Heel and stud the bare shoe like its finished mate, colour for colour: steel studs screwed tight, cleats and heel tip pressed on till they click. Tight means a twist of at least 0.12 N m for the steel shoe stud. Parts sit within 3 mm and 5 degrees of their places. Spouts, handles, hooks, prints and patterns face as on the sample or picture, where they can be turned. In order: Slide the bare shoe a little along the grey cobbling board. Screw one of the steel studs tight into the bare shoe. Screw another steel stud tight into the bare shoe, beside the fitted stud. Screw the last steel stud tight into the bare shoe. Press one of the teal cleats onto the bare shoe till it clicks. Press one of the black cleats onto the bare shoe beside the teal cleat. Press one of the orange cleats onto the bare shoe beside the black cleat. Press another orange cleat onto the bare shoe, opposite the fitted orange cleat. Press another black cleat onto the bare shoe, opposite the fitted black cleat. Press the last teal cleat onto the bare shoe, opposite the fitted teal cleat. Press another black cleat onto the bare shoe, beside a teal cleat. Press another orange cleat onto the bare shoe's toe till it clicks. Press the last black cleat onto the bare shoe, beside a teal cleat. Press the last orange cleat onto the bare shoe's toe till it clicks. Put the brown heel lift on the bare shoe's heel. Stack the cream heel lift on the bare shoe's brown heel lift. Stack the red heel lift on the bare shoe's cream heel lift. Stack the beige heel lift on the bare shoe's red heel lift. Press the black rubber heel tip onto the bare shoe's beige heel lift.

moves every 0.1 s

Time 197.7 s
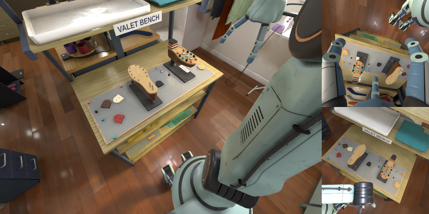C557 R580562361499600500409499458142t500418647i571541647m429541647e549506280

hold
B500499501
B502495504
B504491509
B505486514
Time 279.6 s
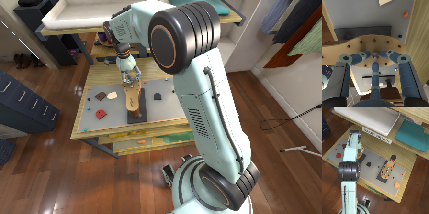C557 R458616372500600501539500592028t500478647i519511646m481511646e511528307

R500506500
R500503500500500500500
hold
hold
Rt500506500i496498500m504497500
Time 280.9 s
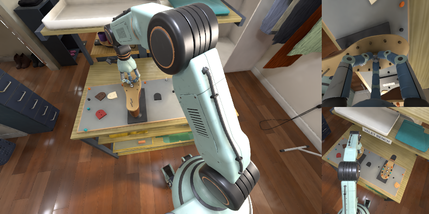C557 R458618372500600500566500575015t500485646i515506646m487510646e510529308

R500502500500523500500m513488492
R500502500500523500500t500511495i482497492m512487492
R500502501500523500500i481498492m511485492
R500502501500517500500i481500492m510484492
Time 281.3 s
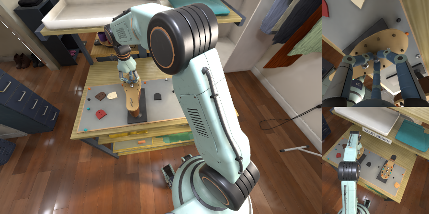C557 R458618372500600500587500549015t500486645i516504645m489512645e510529308

R500502500500511500500
R500502500500509500500i480501491m510482491
R500500500500497500500
Ri479503491m509481491
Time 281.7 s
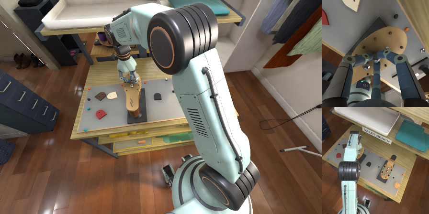C557 R458618372500600500590500543015t500486645i515504645m488511646e510529308

hold
hold
hold
R500499500500491500500t500505497i491499496m507492496
R500496500500481500500t500499500i500499500m501500500
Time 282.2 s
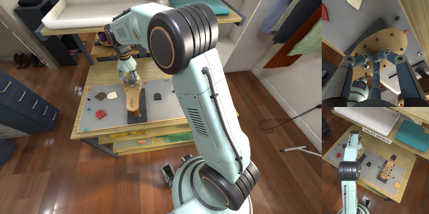C557 R458618372500600500587500550015t500486645i514505646m487511646e510529308

R500486500500480500500t500498500i502501500m499501500
R500478500500483500500t500496500i504502500m497502499
R501484500500490500500t500494500i505504500m496502500
Rt500494501i504504501m495501501
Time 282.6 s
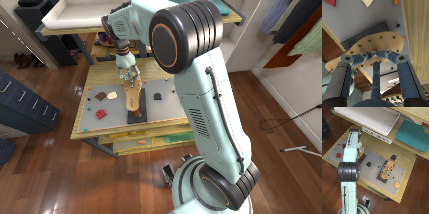C557 R458612372500600500572500570022t500482646i518507646m484512646e511527306

Ri502504501m496499501
hold
R500499500500499500500t500498500i501502500m498500500
R504492502500493500500t500498500
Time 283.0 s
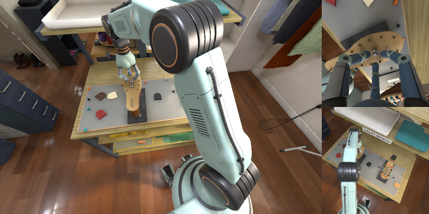C557 R458611372500600500571500570029t500478646i520511646m481512647e512527306

R510486505500486500500i501501500
R525493511501477500500m499500500
R540506518501470499500
R547518521501467499500
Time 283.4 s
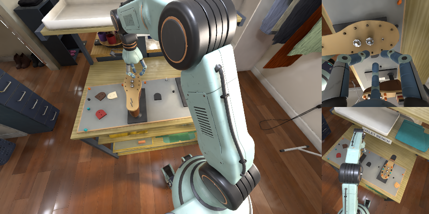C557 R469609377500600501544499590031t500476646i520512646m480512646e517525307

R547528521500466499500
R545535521500465499500
R543538520501465499500
R540541518501466499500
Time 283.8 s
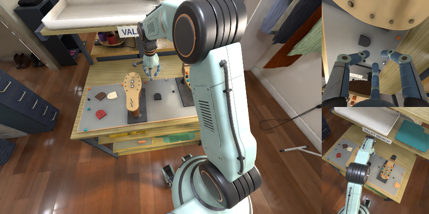C557 R488624386499600502494498600031t500476646i520512646m479512646e523527312

R537545515501466499500
R534548514501466499500
R531547517502466499500
R527538530502465498500
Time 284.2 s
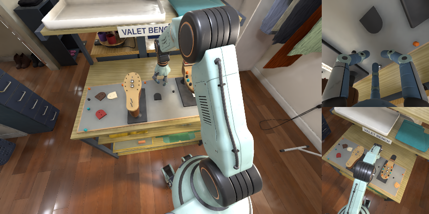C557 R504644393499600503446497584031t500476646i520512646m479512646e527535322

R521526543501466498500
R514514545501466498500
R507505539502468499500
R503502528502476499500
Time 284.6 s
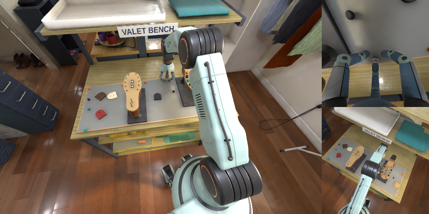C557 R510652411499600504412497547031t500476646i520512646m479512646e529549333

R501503517501485499500
R500502508501492499500
R500501503
hold
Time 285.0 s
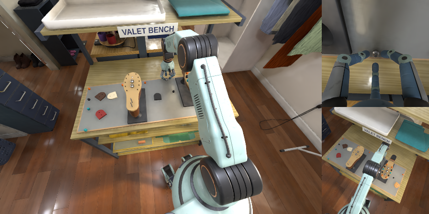C557 R511653416499600505406498533031t500476646i520512646m479512646e529554336

hold
hold
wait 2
R499501501
R498503502
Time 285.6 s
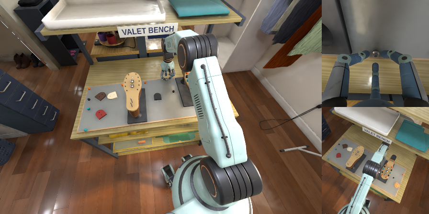C557 R510653416499600505406498533031t500476646i520512646m479512646e529554336

R498506501
R500508500
R500507500
R500505500
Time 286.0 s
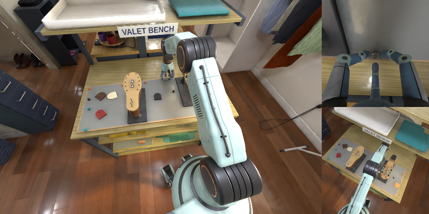C557 R510656417500600505406498533031t500476646i520512646m479512646e528556337

hold
hold
hold
Rt500504500i496498500m504498500
hold
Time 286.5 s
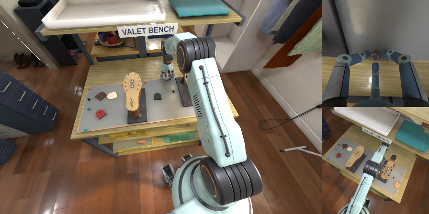C557 R510656417499600505406498533028t500478646i519511646m481511647e528556337

Rt500504500m504498500
Rt500504500i496498500m504497500
Rt500504500i496498500m504497500
Rt500504500i496498500m504497500
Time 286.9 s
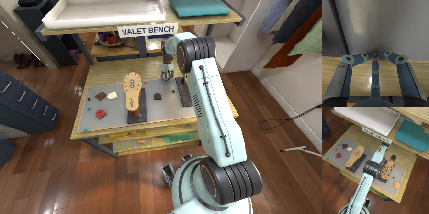C557 R510656417499600505406498533017t500483646i514508646m486508647e528556337

Rt500504500i496498500m505498500
Rt500504500i496498500m505498500
Rt500504500i496498500m505498500
Rt500504500i496497500m505497500
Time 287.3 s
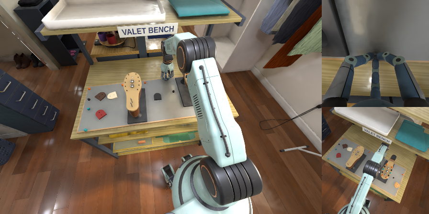C557 R510656417499600505406498533008t500488647i510506647m490506647e528556337

Rt500501500i496497500m501499500
Rt500502499i496498498m504497498
Rt500506497i492496495m508495495
Rt500505497i494497496m507496495
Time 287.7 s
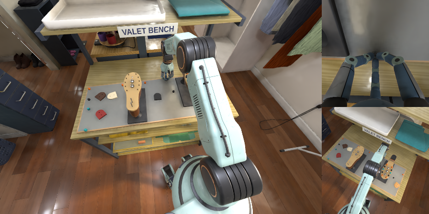C557 R510656417499600505406498533007t500488647i510505647m490506648e528556337

Rm507496496
Rt500504498
Rm506496497
hold
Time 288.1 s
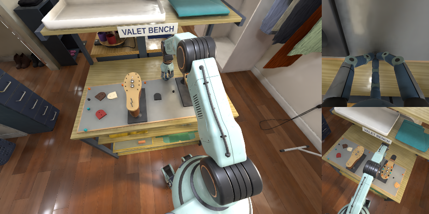C557 R510656417499600505406498533006t500488646i510505647m491506647e528556337

hold
R499495495500493500500
R498491488499485500500
R495493477499475499500
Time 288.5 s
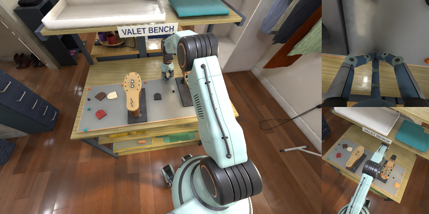C557 R510654413499600504402498518006t500488646i509505646m491506647e528553335

R490494467500467498500
R482483463499464498500
R476468465499464498500t500505498i494496497m506495496
R472457474499464498500t500506497i494496496m507495495
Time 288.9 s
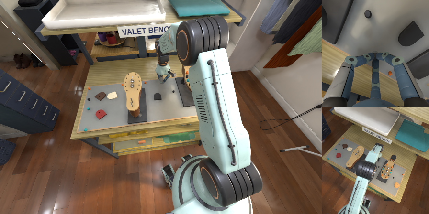C557 R501644398500600504407501464005t500488646i509505646m491505647e526539326

R468450482499464499500i493496496m508495495
R465450486498464499500
R461452486499464499500m507495496
R457457486499464499500
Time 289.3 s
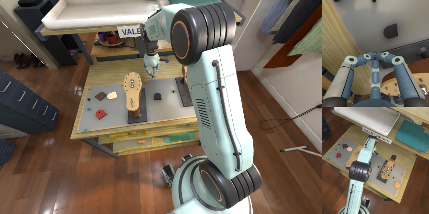C557 R485622391499600503439502421005t500489646i509505646m492505646e521531316

R454459485499464499500t500505498i495497497m506495497
R454466485499465499500t500506497i494496496m507495496
R454473485499464499500
R459487486499465499500
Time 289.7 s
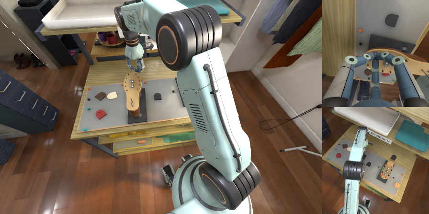C557 R465609384500600501490501401005t500489646i509505646m492505647e514531312

R466498487499466500500
R479506492499474500500
R489508496499483500500
R496506498
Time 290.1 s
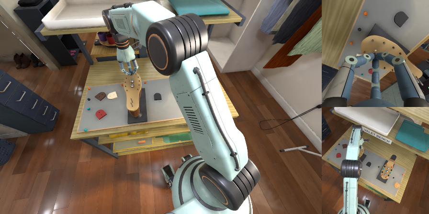C557 R457611381500600500523500403005t500489646i509505646m492505647e509534312

R499502500500498501500
hold
hold
hold
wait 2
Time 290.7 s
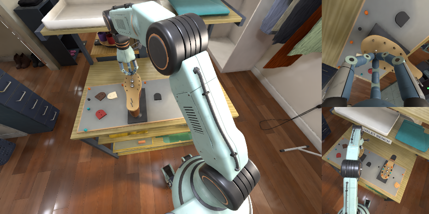C557 R457611381500600500525500403005t500489646i509505646m492505647e509534312

R501504499i494496497m507494496
R502508499
R502507499
R501505500
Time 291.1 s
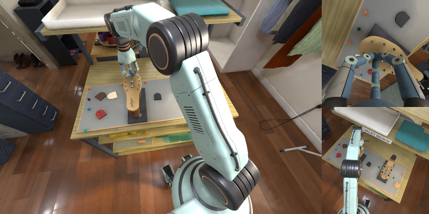C557 R457614381500600500524500403005t500489646i510505646m492505647e509534312

R500505500
R500504500
R500502500
hold
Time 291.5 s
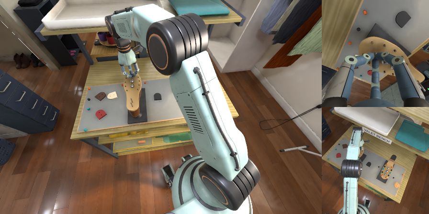C557 R457615381499600500524500403005t500488646i509504646m492505647e509534313

hold
R500501501500501500500t500509496i493496496m507493495
R500502501500503500500m508493495
R500502501500506500500t500508496i494497497m506493496
R500502501500511499500t500506497i496498498m504494497
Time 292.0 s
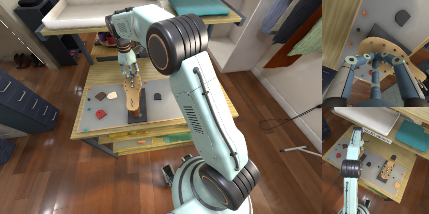C557 R457615381499600500520500402005t500488646i510504646m492505647e509534313

R500502501500529500500
R500502501500547500500
R500502501500556500500
R500502501500558500500
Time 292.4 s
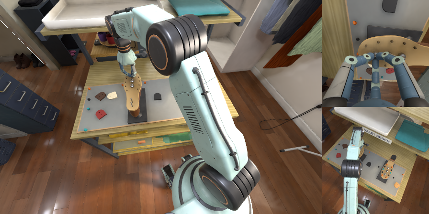C557 R457615381500600500461500408005t500488646i510505646m492506647e509535313

R501502501500558500500
R501501501500558500500
R501501500500558500500
R501501500500558500500
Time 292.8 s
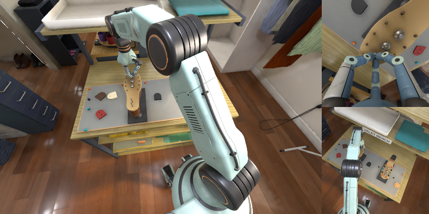C557 R457615381500600500404500470005t500488646i510505646m492506647e509535313

R501501500500558500500
R501501500500558500500t500507496
R501501499500557500500
R501501499499556500500
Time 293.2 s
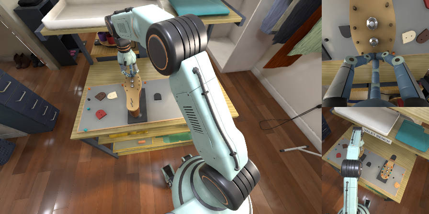C557 R457615381500600501416500554005t500489646i509505646m492506647e509535313

R500501499499557501500
R500501499500557501500
R500501499500558500500
R500501499500557500500
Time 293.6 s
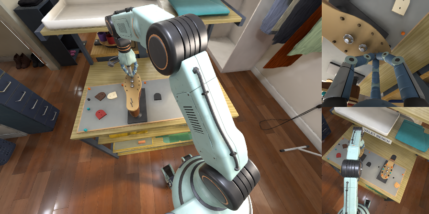C557 R457615381500600500487500599005t500489645i510505646m492506647e509535313

R500501499500557500500m504492496
R500501499500557501500
R499501500500556501500
R499501500500557501500
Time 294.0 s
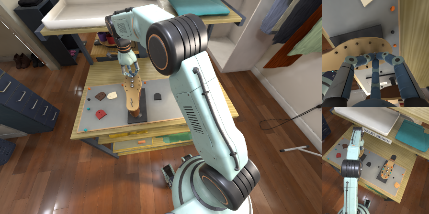C557 R457615381500600500566500575005t500489645i510505646m491506646e509535313

R499501500500558501500
R499501500500557501500
R499501500500556500500
R499501500500557500500
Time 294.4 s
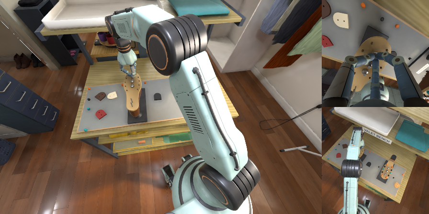C557 R457615381500600500600500498005t500489645i510505646m491506646e508535313

R500501500500557501500
R500501500500553501500
R500501500500534500500
R500501500500512500500
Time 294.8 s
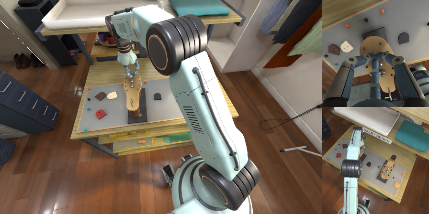C557 R457615381500600500576500435005t500489645i510505646m491505646e509535313

hold
hold
R500500501500495500500t500503499i497499499m503497499
R500499501500487500500t500501500i500500501m500501500
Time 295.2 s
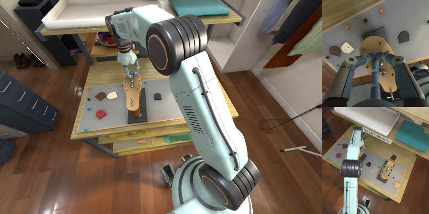C557 R457615381500600500575500434005t500489646i510505646m491505646e509535313

R500499500500468500500t500498500i502501500m498501500
R500499500500450500500
R500499500500442500500
R500500500500442500500i502501500m498501500
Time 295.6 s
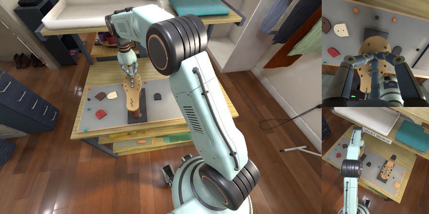C557 R457615381500600500600500493009t500487646i512506646m489506646e509535313

R500500500500441500500t500499500m498502500
R500500500500440500500t500499501i501501500
R500500500500441499500t500498501
R500500500500442499500i500501500
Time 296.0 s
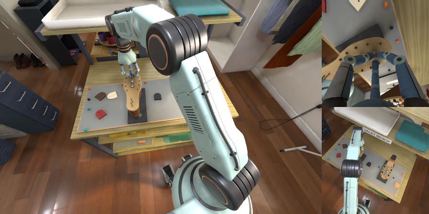C557 R457615381500600500568500574013t500486646i513507647m487507646e509535313

R500500500500441500500
R500500500500441500500
R500500500500441500500
R500500500500440499500
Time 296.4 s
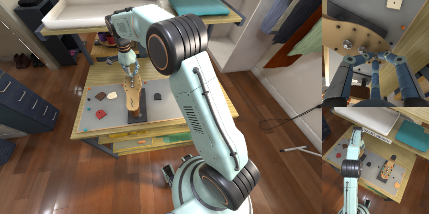C557 R457615381500600500484500599013t500485647i513507647m487507646e509535313

R500500500500441499500
R500500500499441500500
R500500500499441500500
R500500500500441499500
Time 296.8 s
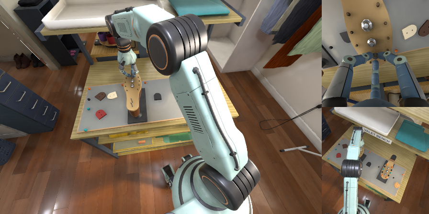C557 R457615381500600499413500550013t500485647i513507647m487507646e509535313

R500500500500441499500
R500500500500441500500
R500500500500441500500
R500500500500441500500
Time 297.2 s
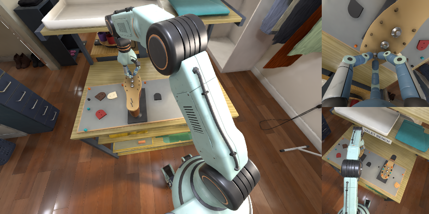C557 R457615381500600500407500463013t500485647i513507647m487507646e509535313

R500500500500441500500
R500500500500441500500
R500500500500441499500
R500500500500441499500
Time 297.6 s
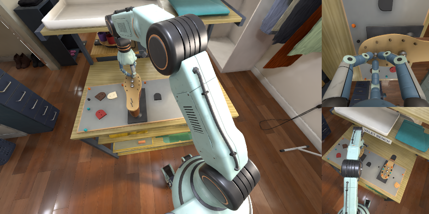C557 R457615381500600500471500404013t500485647i513507647m487507646e509535313

R500500500500440500500
R500500500500445500500
R500500500500465500500
R500500500500488500500
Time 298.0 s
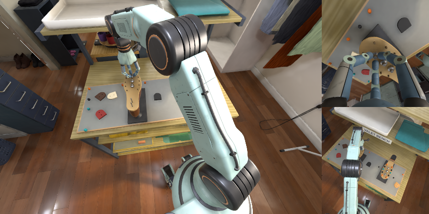C557 R457615381500600500543500410013t500485647i513507647m487507646e509535313

hold
R500500500
Rt500505500i496498500m504498500
R500502500500501500500
R500503500500502500500t500505500i496497500m504498500
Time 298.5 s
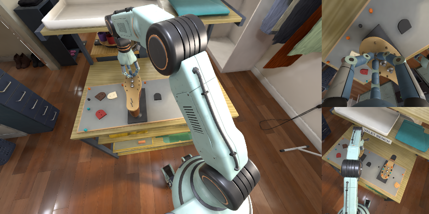C557 R457615381500600500544500410008t500488647i510506647m490506646e509535313

R500503500500505500500t500500499i495497500m504497500
R500502500500511500500t500503498i497498498m503498498
R500502500500530500500t500506497i493496496m507496496
R499502500500549500500t500509496i490495493m510494493
